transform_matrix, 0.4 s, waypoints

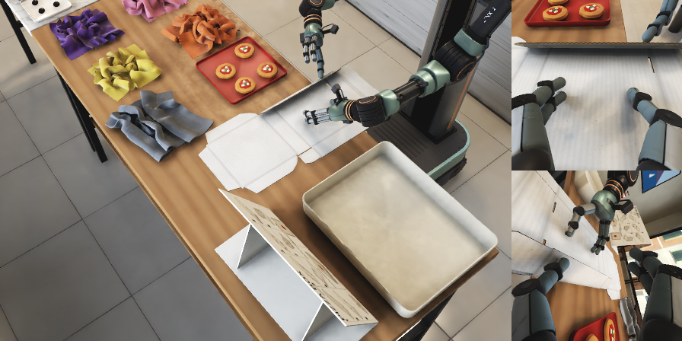R 496 -92 884, 56 79 -25, 44 -3 90, 87, tips 0 -49 146, 12 54 147, -12 55 147. L 559 13 821, 6 -78 -63, -100 -1 -8, 90, tips 0 54 145, 12 -52 147, -12 -53 146. Base. Camera 1364 824 2133, -32 -47 -82, -81 59 -3
right matrix: -0.704 0.441 0.557 0.496 0.608 -0.033 0.793 -0.092 0.368 0.897 -0.245 0.884; gripper: 0.087; thumb: 0.000 -0.049 0.146; index: 0.012 0.054 0.147; middle: -0.012 0.055 0.147
left matrix: -0.053 -0.997 0.061 0.559 -0.630 -0.014 -0.777 0.013 0.775 -0.079 -0.627 0.821; gripper: 0.090; thumb: 0.000 0.054 0.145; index: 0.012 -0.052 0.147; middle: -0.012 -0.053 0.146
base: 0.000 0.000 0.000

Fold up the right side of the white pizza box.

right matrix: -0.563 0.571 0.598 0.525 0.683 -0.086 0.726 -0.110 0.466 0.817 -0.341 0.894; gripper: 0.091; thumb: 0.000 -0.054 0.146; index: 0.012 0.055 0.147
left matrix: -0.059 -0.995 0.075 0.558 -0.645 -0.019 -0.764 0.014 0.762 -0.093 -0.641 0.804; gripper: 0.087; thumb: 0.000 0.051 0.147; middle: -0.012 -0.054 0.147
